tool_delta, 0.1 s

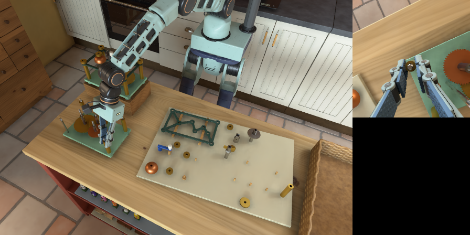R -262 780 521, -22 93 -29, -81 0 59, 17. Base. Camera 1703, 1 77 63, 100 -1 0

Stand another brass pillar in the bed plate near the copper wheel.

R499500502501499500510 B500500500
